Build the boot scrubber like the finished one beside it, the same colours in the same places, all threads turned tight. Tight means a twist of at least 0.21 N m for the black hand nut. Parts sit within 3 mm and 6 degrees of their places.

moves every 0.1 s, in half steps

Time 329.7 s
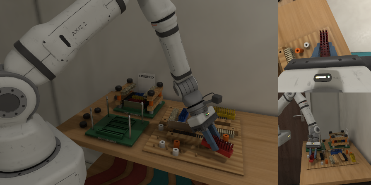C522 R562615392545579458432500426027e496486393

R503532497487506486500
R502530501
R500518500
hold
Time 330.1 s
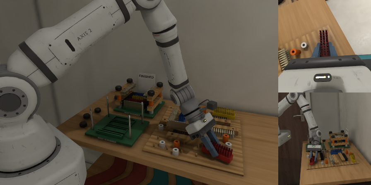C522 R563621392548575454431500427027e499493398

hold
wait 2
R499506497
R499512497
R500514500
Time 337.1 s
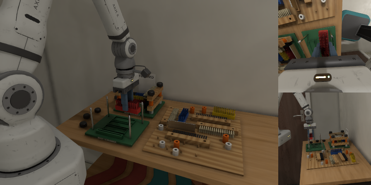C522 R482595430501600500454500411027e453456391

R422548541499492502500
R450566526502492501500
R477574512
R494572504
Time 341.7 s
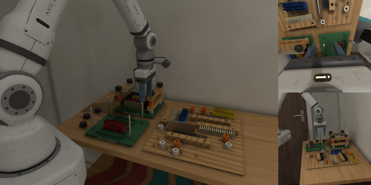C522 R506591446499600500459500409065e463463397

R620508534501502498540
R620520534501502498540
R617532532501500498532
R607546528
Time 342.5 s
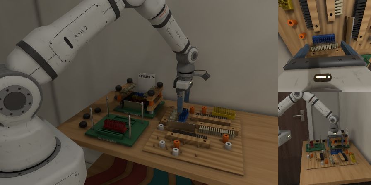C522 R545609457499600500457500410110e490491409

R509538504
R501520503
hold
hold
hold
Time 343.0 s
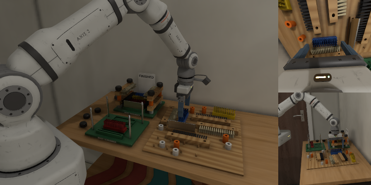C522 R546613457500600500457500410110e491495410

R500514500
R498530499
R500538500
R500534500
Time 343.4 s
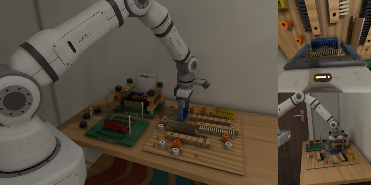C522 R546618457500600500457500410110e493498411

R500526500
R500518500500500500460
R500508500500500500460
R500502500500500500460
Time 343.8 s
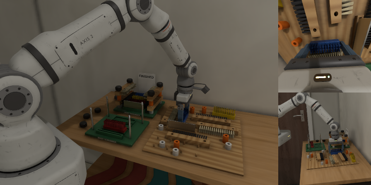C522 R546623457500600500457500410100e494501412

R498500499500498500460
R498500499500498500490
R500500500500500500490
R500500500500500500490
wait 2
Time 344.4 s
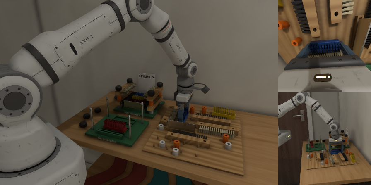C522 R546623457500600500458500409099e494501412

hold
R500480500500496500500
R498456499500490500500
R489426500500476500500
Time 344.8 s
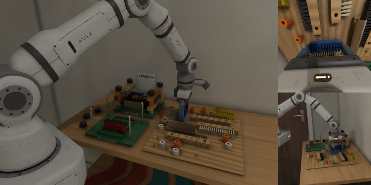C522 R546618457500600500461500408099e493498411

R478406500500462500500
R460396498500452500500
R441396496498448499500
R423404497498448499500
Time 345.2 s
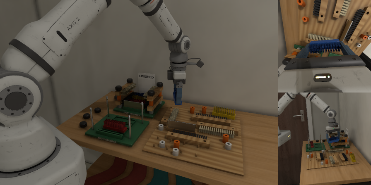C522 R536594457501600500499500400099e483481406

R409416498499446502500
R399434496499446502500
R390448497499446502500
R382466497499446502500
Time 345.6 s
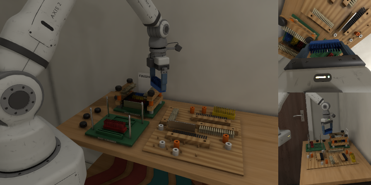C522 R516582456500600500534500406099e467466400

R377484498500446500500
R379510498500448500500
R386534497499448502500
R403564498499446502500
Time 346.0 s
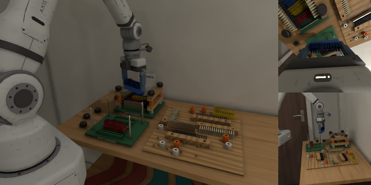C522 R488585455500600500572500431099e454460398

R422586499500448500500
R450596500500452500500
R474594500500458500500
R492586499500476500500
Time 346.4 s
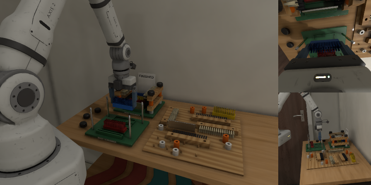C522 R478603455500600500590500456099e454466409

R498574499500492500500
R500554500
R500536500
R500516500
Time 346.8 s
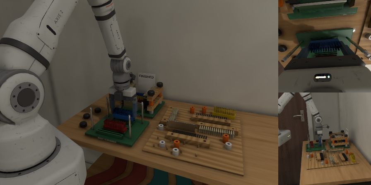C522 R478616455500600500592500460099e458474417

R500504500
hold
hold
R499502502492500508500
R497504501486500513500
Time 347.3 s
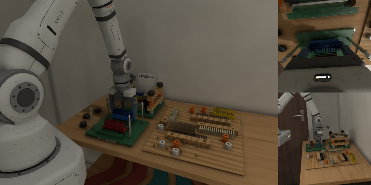C522 R478616455498600498592501460099e459475417

R499506502489500511500
R500508500
hold
R503504499499500497500
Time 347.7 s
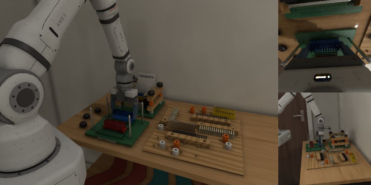C522 R478618455494600493591503460099e460477419

R503504499499500497500
R503504499500500496500
R504502502503500497500
R503502503506500496500
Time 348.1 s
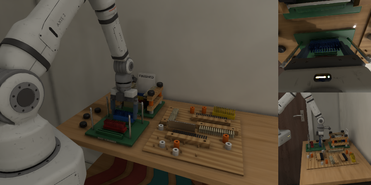C522 R478618455496600493591501460099e460478419

R502504501509500493500
R500506500512500492500
R500506500
R498506499503500499500
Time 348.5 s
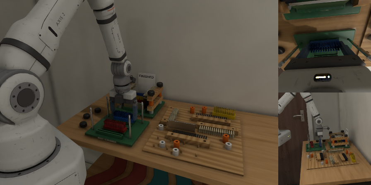C522 R478619455500600499591500460099e459477419

hold
hold
hold
R500502500500500500511
hold
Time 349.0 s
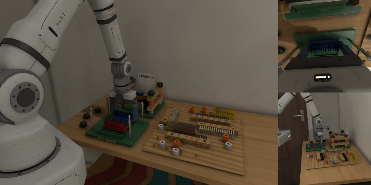C522 R478619455500600500592500460099e459477419

R500500500
hold
hold
hold
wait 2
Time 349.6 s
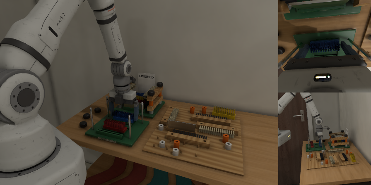C522 R478619455500600500592500460110e459477419

R500480500
R500458500500502500500
R501440498500510500500
R503432497497522501500
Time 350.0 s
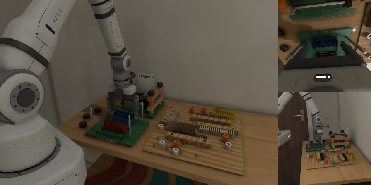C522 R478612455500600500590500457110e457472414

R514424493497538503500
R527418488496550505500
R545420482493558506500
R561428480493562506500
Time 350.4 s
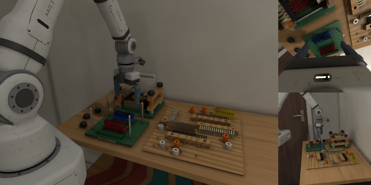C522 R484594453497600497570500428110e456464404

R574442479495564507500
R583452479497564507500
R588462481497562507500
R591470485497562507500
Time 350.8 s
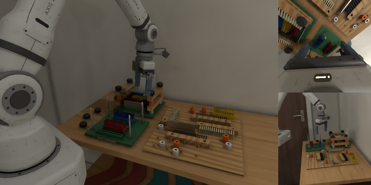C522 R501583449490599497528500404110e462463397

R596478489499562508500
R598484494501564509500
R598490499501564507500
R599496503501562507500
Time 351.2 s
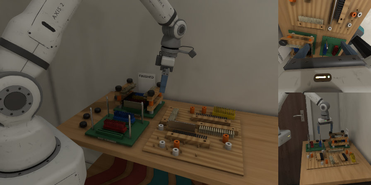C522 R523580447483599503480500402110e474468396

R599502507501562507500
R601506513504562506500
R600510516505562504500
R598512520507564505500
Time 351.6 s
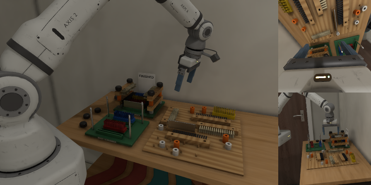C522 R542580450482598512442500418110e487478396

R599518523507564505500
R598522525507562503500
R597528526508562501500
R594532529508564501500
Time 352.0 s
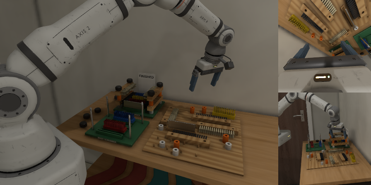C522 R566585456488596526408500460110e499492397

R592540528508564501500
R590546530509564499500
R583556529510564498500
R576564526508562497500
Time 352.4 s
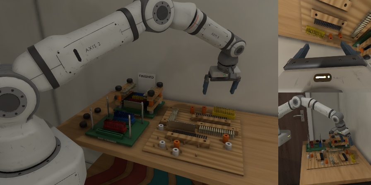C522 R585596462502594534400499507110e507509399

R559568521508556497500
R541566515506548496500
R523552508504538495500
R511538505503526497500
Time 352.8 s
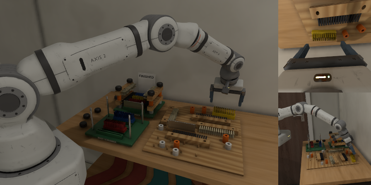C522 R595609465516593534410500543110e510520402

R503520503503514499500
hold
R498500499
hold
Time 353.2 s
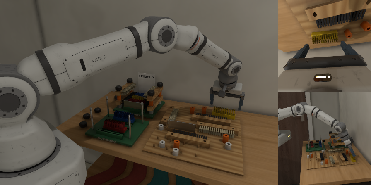C522 R596612465518592534413500548110e510521402

R498502499
R497514501
R497528501500502500500
R499536502
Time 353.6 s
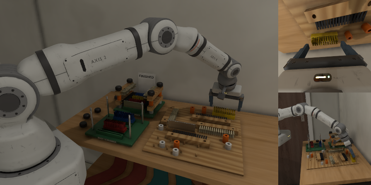C522 R595615465519592534413500549110e510523403

R500538500
R500530500
R498520499500500500460
R500508500501498498460
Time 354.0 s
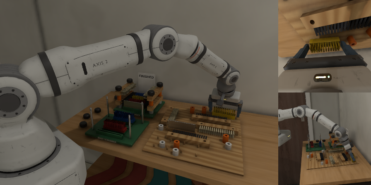C522 R595621465519592534413500549110e511527403

R500502500501498498460
R500500500500498500460
R498498499500500500490
R498498499500500500490
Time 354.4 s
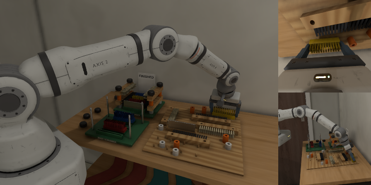C522 R595622465519592534412500548099e511527403

R500498500500500500490
hold
R500500500
hold
hold
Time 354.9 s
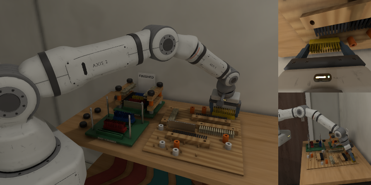C522 R595622465519592534412500548099e511527403

R498480499500496500500
R496460498500488500500
R487440499500474500500
R477430499500458500500
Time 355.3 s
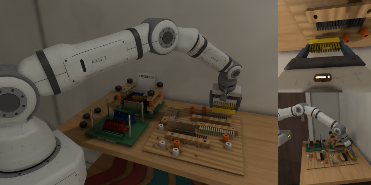C522 R594615465515592536408500539099e511522402

R458422497500446500500
R438424493499440502500
R423430491499438502500
R415440490500438500500
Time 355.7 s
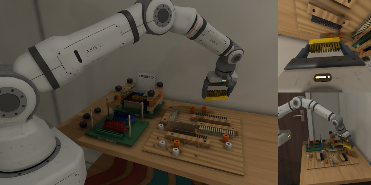C522 R582599464499592539400500497099e507508399

R407450489500438500500
R401456486497438501500
R399464487497438501500
R397470487499436502500
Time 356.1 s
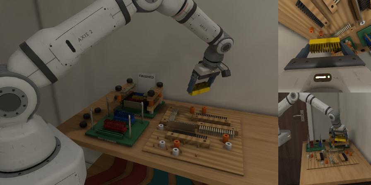C522 R558588461480592533415501447099e500494398

R396476484499436502500
R397482482499438502500
R396486484497438501500
R396490484498436499500
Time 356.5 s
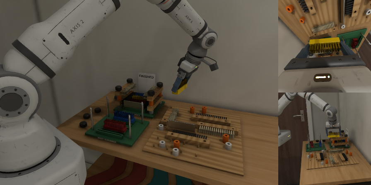C522 R536584457467592520449500414099e491484399

R395496481500436500500
R398500480499438502500
R399502481497438501500
R399508483498438499500
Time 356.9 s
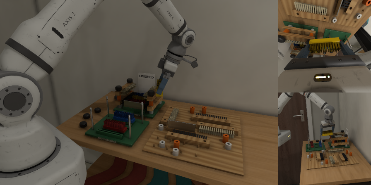C522 R517584453462592505488500401099e481476401

R399512481500438500500
R404518481499438502500
R408524482497438501500
R409532485498438499500
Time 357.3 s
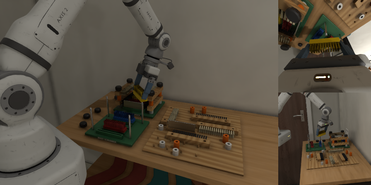C522 R493589449464592484540500408099e471472405

R413540485500438500500
R419550485500438500500
R432562486500438500500
R444572489500440500500
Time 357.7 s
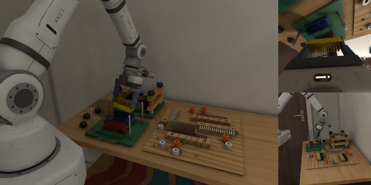C522 R477601445476592470577500437099e462473412

R464572493500448500500
R484566496500458500500
R494552498500474500500
R498536499
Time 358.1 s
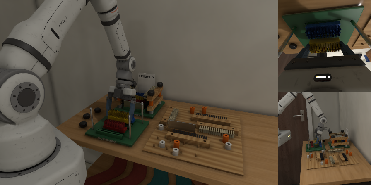C522 R473614444484592464591500460099e460480422

R500516500
hold
hold
hold
R500500500
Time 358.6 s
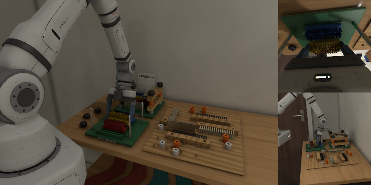C522 R473615444484592464591500459099e461481423

R500492500502500501500
R500480500504498500500
R501478498513500495500
R499490497525500487500
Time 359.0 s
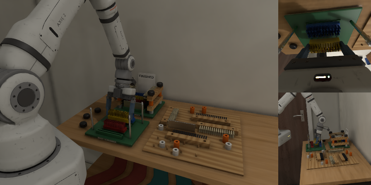C522 R473612444487595471591500459099e460478420

R497504497536500483500
R498516499541500481500
R502522501535500484500
R502522501522500490500
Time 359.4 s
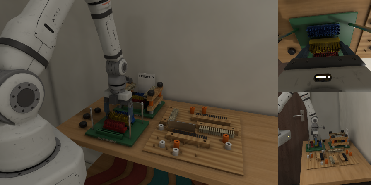C522 R473615444498600495591500460099e457471414

R501516503511500494500
hold
hold
hold
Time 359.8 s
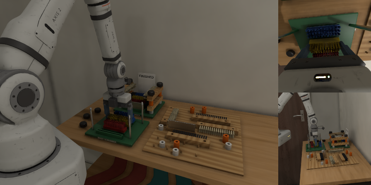C522 R473618444500600500591500460099e457472414

R501486498497500503500
R499472497491500505500
R498470499476500511500
R499478502462500517500
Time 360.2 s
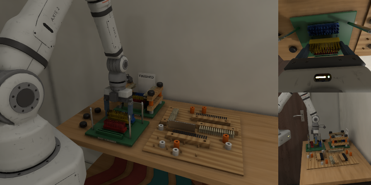C522 R473612444495599488591500460099e457471413

R501496503462500517500
R502514501470500515500
R500524500481500509500
R500528500
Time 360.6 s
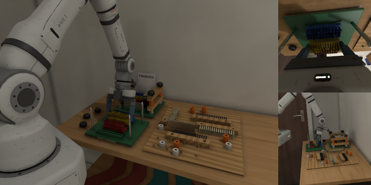C522 R473616445486594469591500460099e460479421

R500518500
hold
hold
R499504497493500506500
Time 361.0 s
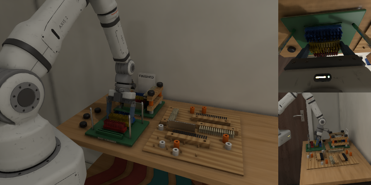C522 R473617445486594469591500460099e461481422

R497508497486500512500
R498508499490500509500
R498508499
R501504498
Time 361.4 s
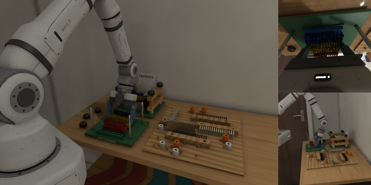C522 R473619444481591463591502459099e463485425

R501504498498500499500
R503502497496500498500
R503502499499500497500
R504502500502500496500
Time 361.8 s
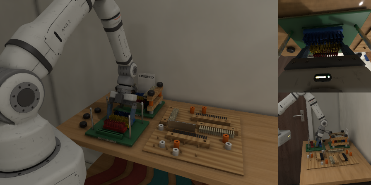C522 R473619444482591462591501459099e462485425

R504504502506500496500
R504504502511500494500
R502508501514500493500
R502512501
